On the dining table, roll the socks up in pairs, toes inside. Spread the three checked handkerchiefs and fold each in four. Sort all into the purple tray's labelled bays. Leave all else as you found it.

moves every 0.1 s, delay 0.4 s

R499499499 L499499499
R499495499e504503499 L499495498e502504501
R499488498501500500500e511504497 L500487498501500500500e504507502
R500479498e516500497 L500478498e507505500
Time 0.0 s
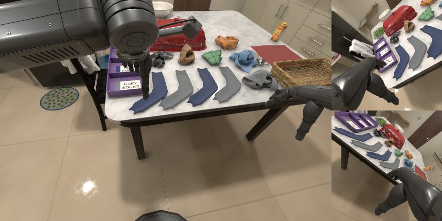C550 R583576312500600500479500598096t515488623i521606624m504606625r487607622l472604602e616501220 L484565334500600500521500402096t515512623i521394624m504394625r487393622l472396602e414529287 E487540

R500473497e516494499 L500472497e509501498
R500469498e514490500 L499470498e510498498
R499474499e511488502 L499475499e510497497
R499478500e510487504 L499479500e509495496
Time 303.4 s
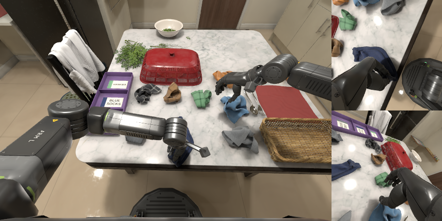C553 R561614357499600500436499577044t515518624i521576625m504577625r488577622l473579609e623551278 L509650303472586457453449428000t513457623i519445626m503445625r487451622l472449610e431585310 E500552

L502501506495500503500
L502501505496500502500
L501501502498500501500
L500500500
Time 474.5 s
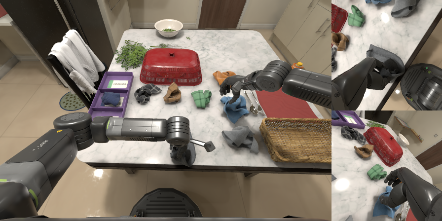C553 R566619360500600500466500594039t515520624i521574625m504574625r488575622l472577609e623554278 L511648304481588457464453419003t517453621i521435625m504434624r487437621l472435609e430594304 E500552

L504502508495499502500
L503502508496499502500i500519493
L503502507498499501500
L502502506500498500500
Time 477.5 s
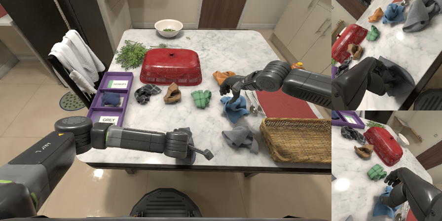C553 R566619360500600500466500594039t515520624i521574625m504574625r488575622l472577609e623554278 L517652316498600495462495408027t515474624i521432625m504432625r487431621l473429609e429596302 E500552

L499497499511500496500
L499497499508500497500e499502498
hold
hold
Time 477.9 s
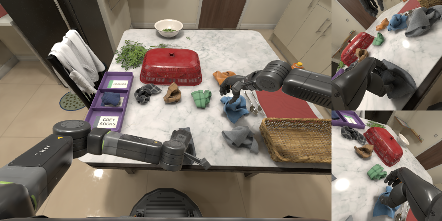C553 R566619360500600500466500594039t515520624i521574625m504574625r488575622l472577609e623554278 L517651316505599511462512408034t515478624i521428625m504428625r487428621l473426609e427599300 E500552

hold
hold
L499498500505500498500t500503500i500498500m500497500r500498500l500497500
L499497500511500495500
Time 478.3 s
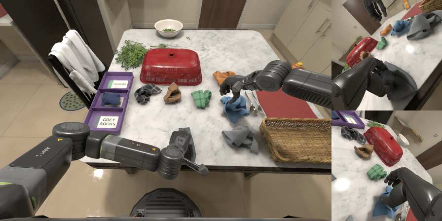C553 R566619360500600500466500594039t515520624i521574625m504574625r488575622l472577609e623554278 L517651316507598518463520409036t515479624i521427625m504428625r487426621l473425609e426600299 E500552

L498496498514500494500t500505500i500495500m500495500r500496500l500496500
L498496497515500494500l500497500e498507493
L498496497516499494500e499507493
L498497496516499494500
L498497495516500494500
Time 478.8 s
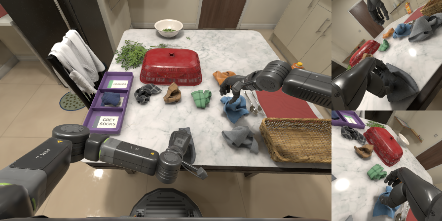C553 R566619360500600500466500594039t515520624i521574625m504574625r488575622l472577609e623554278 L517650317513595530464532412042t514482624i521424625m504424625r487424621l472422609e425602297 E500552

L497497494515500494500
L497497496510500496500
hold
hold
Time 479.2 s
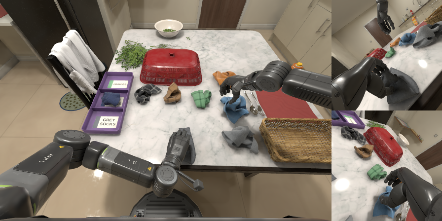C552 R566619360500600500466500594039t515520624i521574625m504574625r488575622l472577609e623554278 L517648316520584550468554422047t514484624i521422625m504422625r487422621l472420610e424605294 E500552

hold
hold
hold
L500499500499500500500t501499500m500501500l500499500
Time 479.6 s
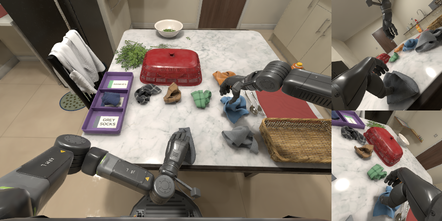C552 R566619360500600500466500594039t515520624i521574625m504574625r488575622l472577609e623554278 L517647316523579557471562427047t514484624i521422625m504422625r487422621l472420610e424607292 E500552

L500497502493500502500i500502500r500501500l500501500
L501495504486500505500t500498500m500503500r500502500e500489512
L501494505483501507500t500496500i500501500m500501500r500505500l500506500
L501495505482501507500t500491499i500503500m500502500r500505500
L500496504485500506500t500499500i500500501m500501500r500502500l500502500
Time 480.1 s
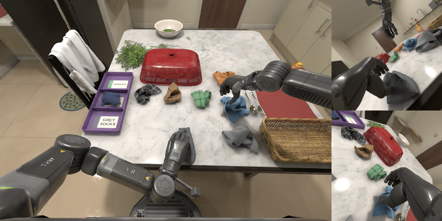C552 R566619360500600500466500594039t515520624i521574625m504574625r488575622l472577609e623554278 L517647316522581554470558425046t515483624i521422625m504423625r487422621l472419610e424606293 E500552

L500497504488500505500t500495499i500504500m500503499r500503500l500504500
L501499503489500504500t500502500i500502500m500502500r500499500l500500499
L501499504490500504500t500498500m500501500r500501500l500501500e505491509
L501500503490500504500t501492499i500504499m500502500l500499500e505491509
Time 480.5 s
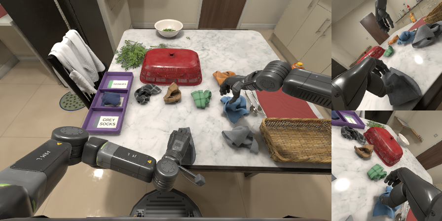C553 R566619360500600500466500594039t515520624i521574625m504574625r488575622l472577609e623554278 L517646317514593533465536414037t515477624i521425625m504425625r487427621l472425610e424601298 E500552

L501500503490500504500t500502500i500501500m501500500r500502500l500501500
L500502503489500504500t500497500i500503500m500502500
L500502503491500504500t499503501i500500501
L500501502494500502500t500497500i500501500m500501500
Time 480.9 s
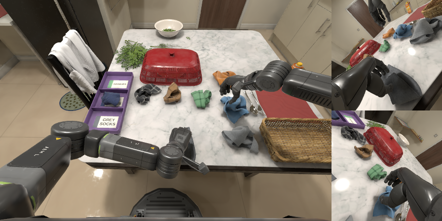C553 R566619360500600500466500594039t515520624i521574625m504574625r488575622l472577609e623554278 L518646318509597521463523410035t515477624i521427625m504427625r487428621l472426609e426599300 E500552

Lt500502500m500501500
Lt500502500
hold
hold
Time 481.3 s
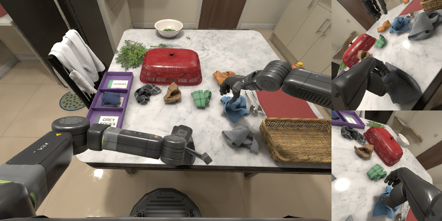C553 R566619360500600500466500594039t515520624i521574625m504574625r488575622l472577609e623554278 L518647319503600506462507408031t515475624i521429625m504429625r487429621l472427609e428596302 E500552

hold
L499499499
L498499499
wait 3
L499504499499500501500t500499500r500501500l500502500
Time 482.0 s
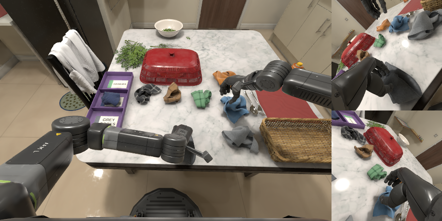C553 R566619360500600500466500594039t515520624i521574625m504574625r488575622l472577609e623554278 L518647319503600506462507408032t515476624i521430625m504429625r487429621l472427609e428596302 E500552

L500509500497500502500t501493499i500503500m500501500r500502500l500503500
L500509500496500502500t500499500i500500501m500500501
L500506500496500502500t501491498i500505499m500503499r500505500l500504500
Lt501484496i500509498m500506499r500505500l500504500
Li500509498l500504500
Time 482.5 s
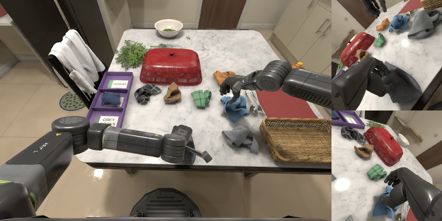C553 R566619360500600500466500594039t515520624i521574625m504574625r488575622l472577609e623554278 L518649319502600504462504408029t515475624i521430625m504430625r487430621l472429609e428596302 E500552

Lt500492498r500503500l500503500
Lt500495499i500504499m500504499r500503500l500504500
Lt500498500r500503500
Lt501490497i500507498m500505499r500503500l500503500
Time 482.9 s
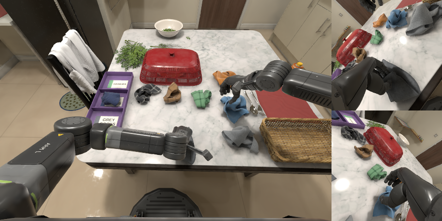C553 R566619360500600500466500594039t515520624i521574625m504574625r488575622l472577609e623554278 L518651319500600500462500407009t516460621i521438624m504435624r487435621l472433609e429597302 E500552

Li499507498r500503500
Lt502483492i499512496m500506498l501502500
Lt502483492i499513496r500502500l501502500
Lt502481491i500515495m501506498r500502500l500502500
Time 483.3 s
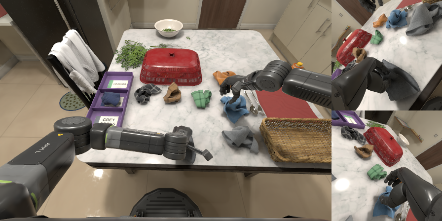C553 R566619360500600500466500594039t515520624i521574625m504574625r488575622l472577609e623554278 L518651319500600500462500407003t516458621i521440624m504439624r487439621l472438609e429596302 E500552

Ll500502500
L499499499t502480490i499516494m500506498r500502500l500502500
L499499498m500507498l500502500
Lr500502500
Lt502479490i500517494l500501500
Lm500507498l500501500
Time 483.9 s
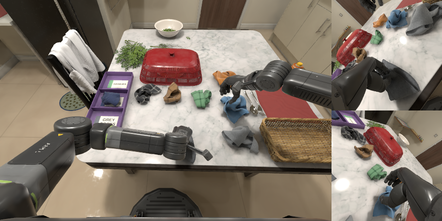C553 R566619360500600500466500594039t515520624i521574625m504574625r488575622l472577609e623554278 L518651319500600500462500407001t517457621i521440625m504441624r487443621l472441609e429596302 E500552

Lr500501500l500501500
Lt502478489i499518493l500501500
Lm501508497r500502500l500502500
hold
Lt502477489
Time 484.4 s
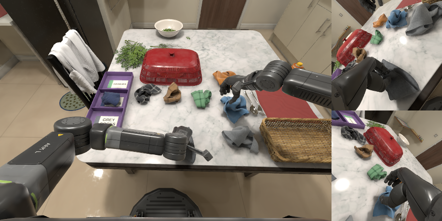C553 R566619360500600500466500594039t515520624i521574625m504574625r488575622l472577609e623554278 L518651319500600500462500407001t517457621i520440625m504442625r487445622l472443609e429597302 E500552

hold
Li501519493
Lm500508496
Lt502477488i500520493r500501500l500501500
Lt502476488
hold
Li499520492m501509496
L499499499499500500500r500501500
L499496499495500502500
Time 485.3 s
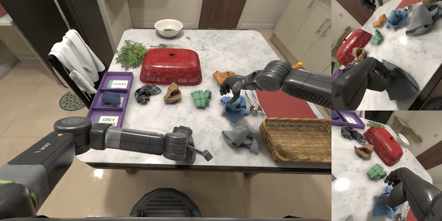C553 R566619360500600500466500594039t515520624i521574625m504574625r488575622l472577609e623554278 L518651319500600500462500407001t517457622i521440626m504443625r487447622l472445609e429597302 E500552

L498493498491500503500t502475487e505490507
L499492497489500504500
L498493497488500505500
L498494497488500505500
L498495496488500504500l500501500
